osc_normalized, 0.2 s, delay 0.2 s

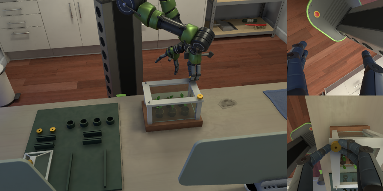R 496 61 927, 1 -2 -100, 93 -37 2, 16, tips 0 -17 144, 12 16 145, -12 16 146. L 78 218 704, -28 -20 -94, -77 -53 34, 126, tips 0 75 145, 12 -74 147, -12 -74 147. Base. Camera 1252 -646 1640, -67 39 -63, 52 85 -3

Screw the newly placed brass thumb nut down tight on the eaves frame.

[0.002, 0.003, 0.006, -0.001, 0.004, -0.621, 0.98, 0.000, 0.000, 0.000, 0.000, 0.000, 0.000, 0.000, 0.000, 0.000, 0.000, 0.000, 0.000, 0.000, 0.000, 0.000, -1.00, 0.000, 0.000, 0.000, 0.000, 0.000, 0.000, 0.000, 0.000, 0.000, 0.000, 0.000, 0.000]
